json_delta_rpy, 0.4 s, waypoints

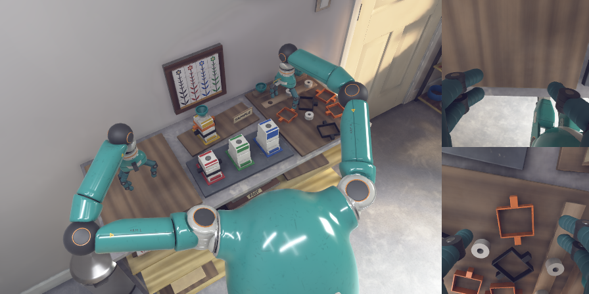R 640 -199 133, 0 0 -100, 86 51 0, 94, tips 0 -56 145, 12 55 147, -12 55 147. L 338 416 181, 0 0 -100, 28 -96 0, 70, tips 0 45 145, 12 -43 147, -12 -43 147. Base. Camera -364 192 1117, 64 -6 -77, -19 -98 -8

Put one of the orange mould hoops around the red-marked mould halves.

{"right": {"position": {"x": 14.6, "y": -27.3, "z": -70.5}, "rotation": {"roll": 0.1, "pitch": -0.3, "yaw": 2.0}, "thumb": {"thumb_x": 0.0, "thumb_y": -1.0, "thumb_z": -0.2}, "index": {"index_x": 0.0, "index_y": -0.3, "index_z": 0.1}, "middle": {"middle_x": 0.0, "middle_y": 0.4, "middle_z": 0.0}}, "left": {"position": {"x": -0.2, "y": 0.0, "z": 0.3}, "grip": 0.57, "thumb": {"thumb_x": 0.0, "thumb_y": 0.9, "thumb_z": 0.0}, "index": {"index_x": 0.0, "index_y": -0.1, "index_z": 0.0}, "middle": {"middle_x": 0.0, "middle_y": -0.4, "middle_z": 0.0}}}
